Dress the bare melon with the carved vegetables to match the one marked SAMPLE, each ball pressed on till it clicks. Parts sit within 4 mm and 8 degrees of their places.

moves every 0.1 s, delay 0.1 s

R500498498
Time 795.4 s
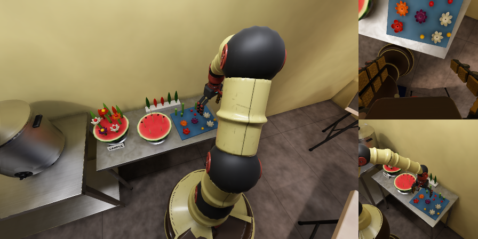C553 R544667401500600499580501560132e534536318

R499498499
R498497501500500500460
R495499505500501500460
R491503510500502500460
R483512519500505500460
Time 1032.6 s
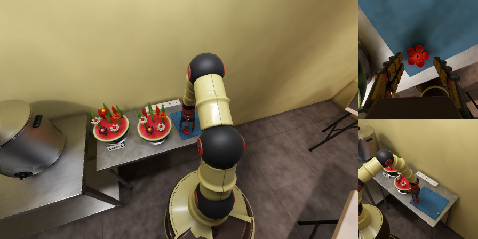C553 R514727401500600500600500491068e520567350

R500511500
R500509499
R500506499
hold
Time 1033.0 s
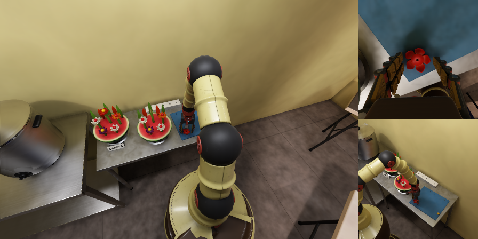C553 R514732402500600500600500491068e520570352

hold
R500498499500500500483
hold
hold
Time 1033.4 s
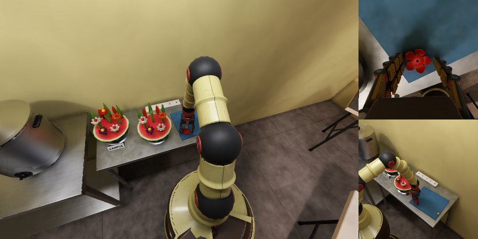C553 R514732402500600500600500491068e520571353

hold
hold
hold
hold
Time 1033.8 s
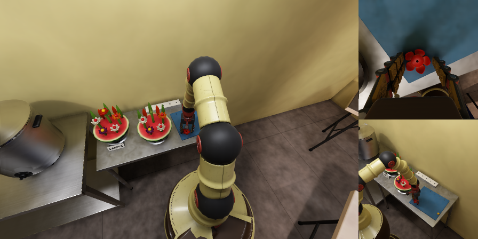C553 R514732402500600500600500491054e520571353

hold
hold
hold
hold
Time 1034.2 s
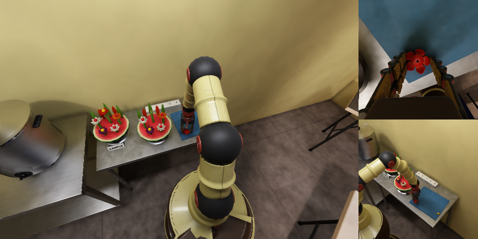C553 R514732402500600500600500491052e520571353

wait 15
R499497498
R499493498
R500485499
R500474500
R497460500500497500500
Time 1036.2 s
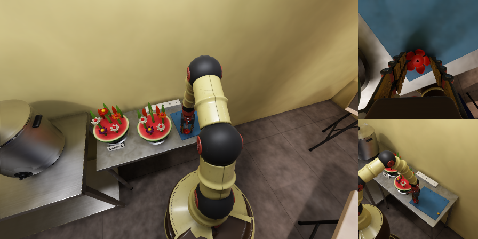C553 R514727402500600500600500491052e520566349

R493450500500494500500
R488446502500494500500
R483446503500494499500
R478448505499493499500
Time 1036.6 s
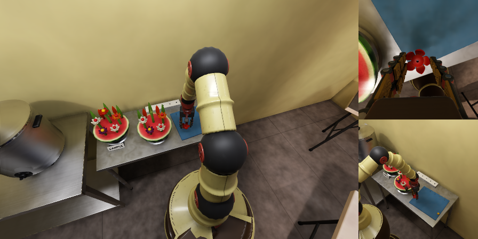C553 R510708403500600501600500498052e519554338

R474451506499493500500
R470454507499493500500
R466456507500493500500
R461459508500493501500
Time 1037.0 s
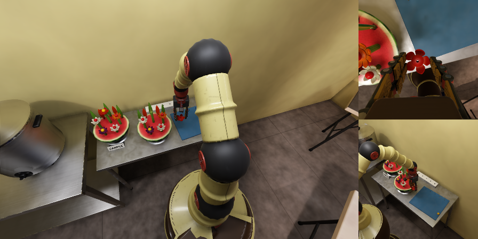C553 R497686406501600501599499510052e515546330

R459463509499493501500
R456467510499493500500
R454472511500494500500
R451478511500494501500
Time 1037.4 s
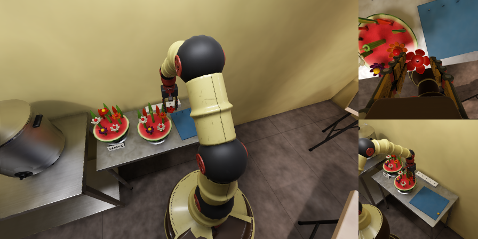C553 R478672411501600500598499520052e509545328

R450482511500493501500
R450492511500493501500
R453501510500494501500
R465507507
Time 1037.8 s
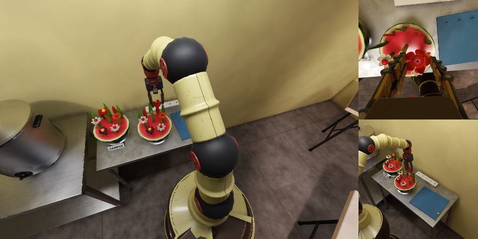C553 R457668416501600500595500530052e499549333

R480509504
R492506501
R499502500501500501500
R501500499
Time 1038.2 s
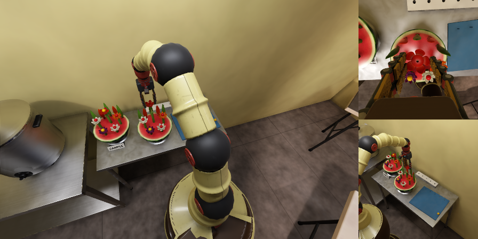C553 R452671417500600500595500530052e497552335

hold
hold
hold
hold
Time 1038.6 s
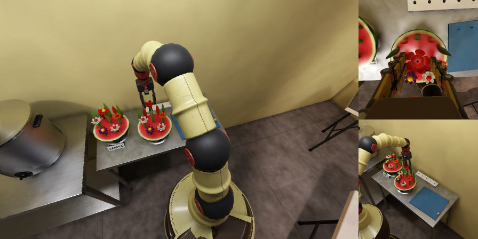C553 R451672417500600500595500530052e496552335

hold
R503498499
hold
hold
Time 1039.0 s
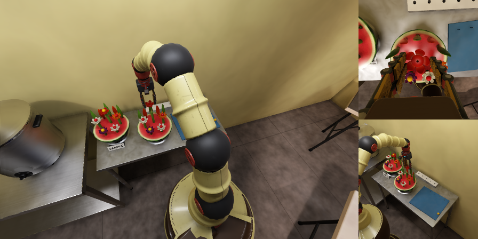C553 R452672417500600500595500530052e496552335

hold
R503499493
R505501486
R505503483
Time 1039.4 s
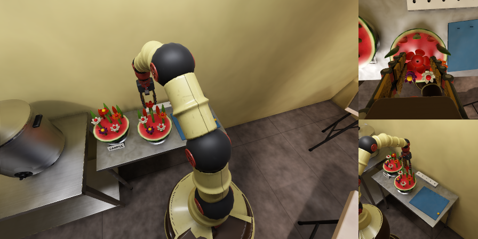C553 R453672414500600500595500530052e497551333

R505504485
R503506492
R502509497
R501512499
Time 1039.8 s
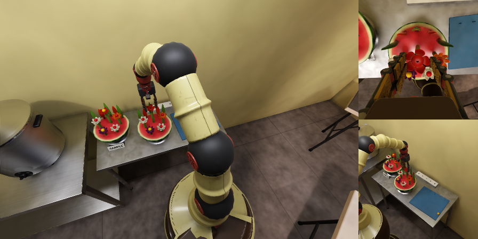C553 R454676411500600500595500530052e497550333

R501512500
R501510499
R501507499
R501503499
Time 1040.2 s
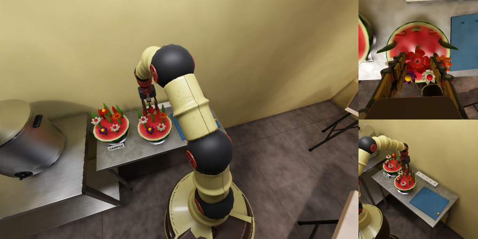C553 R454681410500600500595500530052e497552334

R501500499
hold
hold
R501500499500500500513
hold
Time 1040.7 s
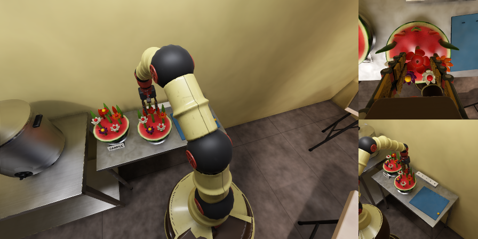C553 R454681411500600500595500530052e496553334

R501499499
hold
hold
hold
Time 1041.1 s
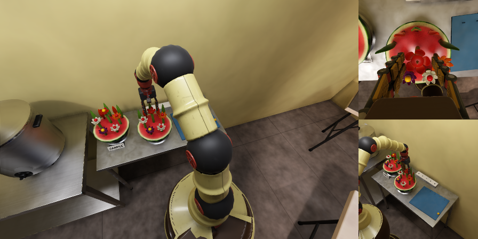C553 R454681411500600500595500530065e496553334

hold
hold
R501496499
R501494499
R501487500
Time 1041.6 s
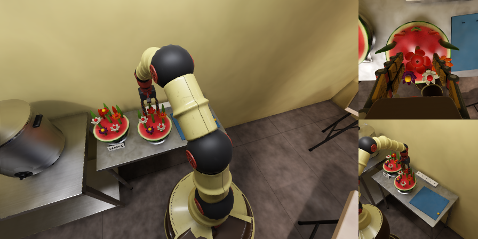C553 R454681410500600500595500530065e497552334

R503481500500500500469
R512477501
R524480503
R539488506
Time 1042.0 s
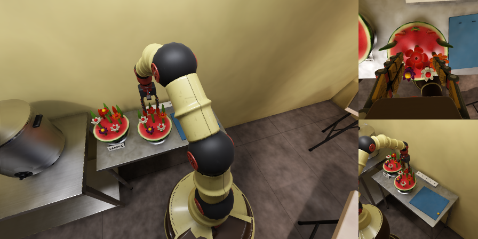C553 R457674411500600500595500531065e501548331

R549497508
R554504508
R553507509
R552510508
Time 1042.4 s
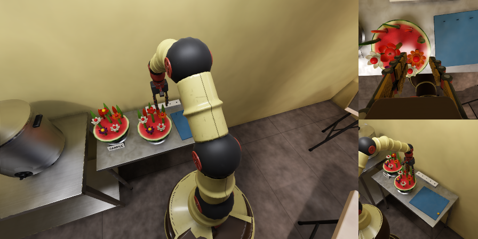C553 R477673415499600500595501530040e509547332

R552513507
R551514507
R551514507
R550515507
